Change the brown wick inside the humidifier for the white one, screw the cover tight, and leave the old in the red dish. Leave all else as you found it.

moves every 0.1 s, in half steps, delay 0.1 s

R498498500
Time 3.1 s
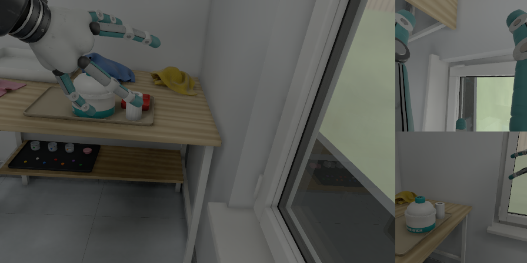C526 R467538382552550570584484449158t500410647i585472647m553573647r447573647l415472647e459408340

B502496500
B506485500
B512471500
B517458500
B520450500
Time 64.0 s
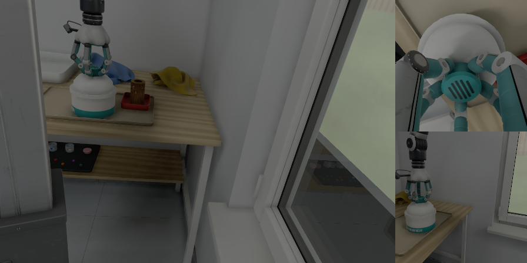C526 R422575492500600500599500517041t500472646i527491645m517523646r483523646l473491645e417421449

R501504498500606500500
R501504498500604500500
R501504498500592500500
R501504498500578500500
R501504498500560500500
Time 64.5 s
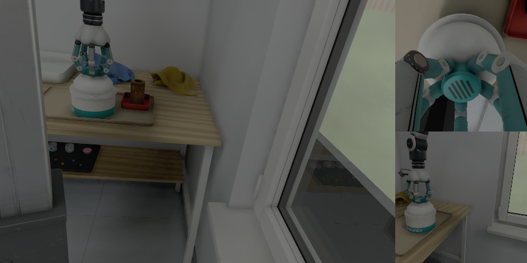C526 R422575492500600500566500424041t500472646i527491645m517523646r483523646l473492645e417421449

R501504498500544500500
R501504498500530500500i466513477m476471476r522470476
R501504498500520500500
R501504498500512500500i466515477m473472476r519469477l535507478
R503504497
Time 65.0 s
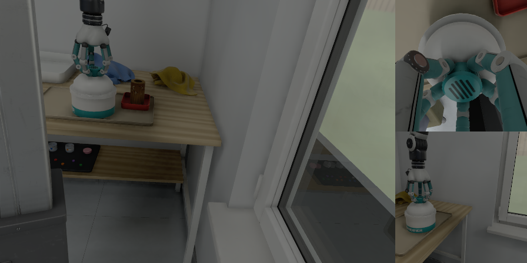C526 R422575492500600500540500408041t500473646i527489646m520522646r486525645l474494645e417421449

Ri466517477m471473476r517467477l534504479
hold
Rt500522489i471513483m476476481r515473483l528505484
R503500497498502500500t500509496i488506495m490491495r506489495l512501495
R503498497498498500500t500499500i499500500m500500501r501500500l500501500
Ri500500499m500501500r500501500l499500500
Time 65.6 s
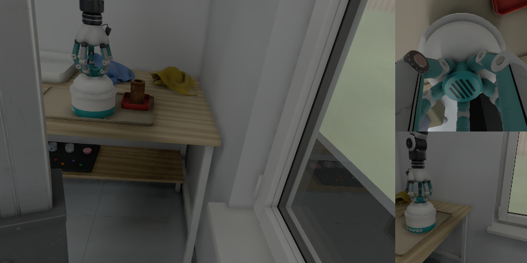C526 R422575492500600499540499408042t500472646i528489646m521522646r486525646l473494646e417421449

Ri500500499
Rt500500499m500500499r500500499l500500499
Rt500498499i502500500m501502499r499502499l499500499
R501490498t500494500i506499501m503506500r496505500l494497500
R501478498t500489500i512499500m504510500r492508500l489495500
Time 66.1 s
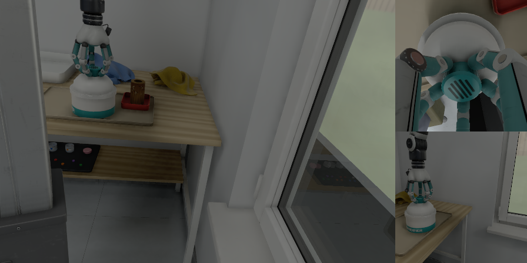C526 R422575492500600499540499408048t500469646i530488646m522524646r484527645l470493645e417421449

R501460496502500500500t500487501i513498501m505511501r490509501l487493501
R500444492504500499500t500488501i512498501m505511501r490509501l488494501
R498428484508500500500t500489501i511497501m506511501r492509501l489495501
R496418474512500499500t500489500i511497500m506510500r492509500l489496500
R496420468516500498500t500490500i511497500m506510500r493509500l489496500
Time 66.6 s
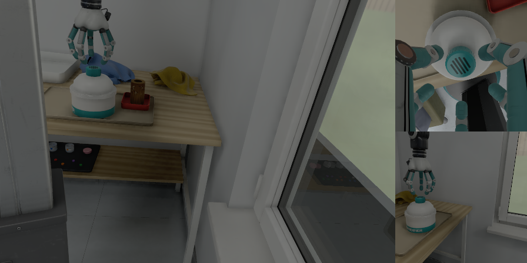C526 R422561490500600504539504408082t500451647i546485647m529539647r472540647l454485647e417409444

R496430466518498498500m504506500r495506500
R497450472514500499500t500496500i504499500
R499468480510500500500r499501500
R500484490
hold
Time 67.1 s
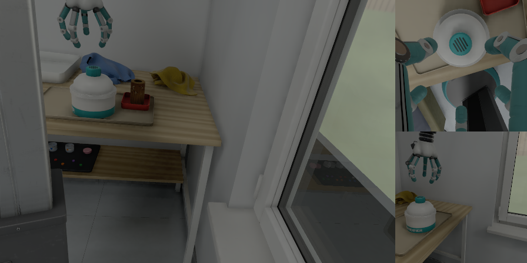C526 R421547483502598517540515410100t500442647i555482647m534547647r466547647l445482647e415391433

hold
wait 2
R501498498
R503498497
hold
hold
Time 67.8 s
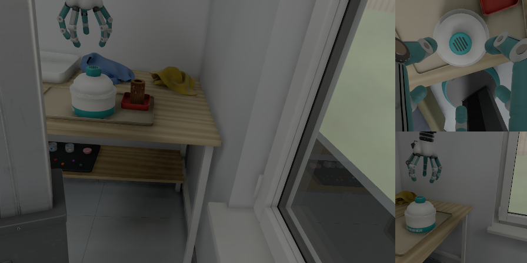C526 R421547483502599517540515410100t500442647i555482647m534547647r466547647l445482647e416391433

hold
hold
hold
hold
hold
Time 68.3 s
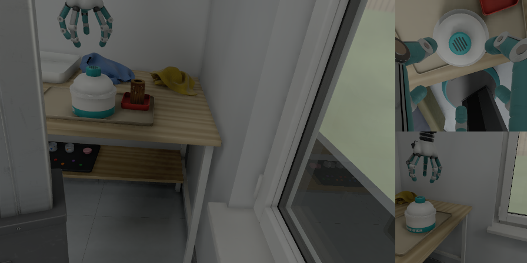C526 R421547483502599517540515410100t500442647i555482647m534547647r466547647l445482647e416391433

hold
hold
hold
hold
hold
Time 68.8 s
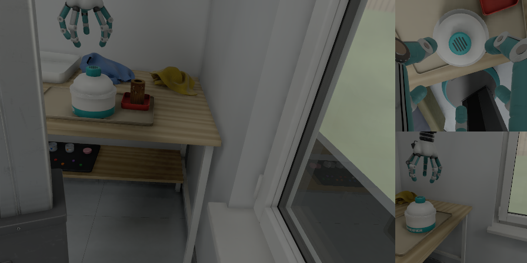C526 R421547483502599517540515410100t500442647i555482647m534547647r466547647l445482647e416391433

done
